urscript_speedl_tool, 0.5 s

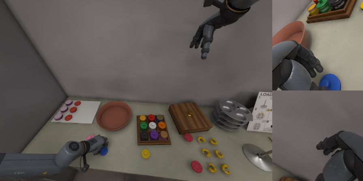R 259 147 412, 0 100 0, 14 0 99, 96, tips 17 -13 122, 29 106 123, 6 107 125, -18 107 121. L -211 673 207, 1 100 0, -58 0 -81, 28, tips 17 -24 123, 26 -69 125, 6 -69 124, -13 -40 67. Base. Camera 725, 0 67 74, 100 0 0

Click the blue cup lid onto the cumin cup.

speedl(in_tool([0.000, 0.000, 0.000, 0.00, 0.00, 0.00]), a=5) # right
rq_move(0) # right
set_thumb([0.000, 0.000, 0.000]) # right
set_index([0.000, 0.000, 0.000]) # right
set_middle([0.000, 0.000, 0.000]) # right
set_ring([0.000, 0.000, 0.000]) # right
speedl(in_tool([0.001, 0.004, 0.042, 0.00, 0.00, 0.00]), a=5) # left
rq_move(192) # left
set_thumb([0.000, -0.005, -0.001]) # left
set_index([0.001, 0.005, -0.001]) # left
set_middle([0.000, 0.006, -0.001]) # left
set_ring([0.000, 0.001, 0.003]) # left
set_base([0.000, 0.000, 0.000])
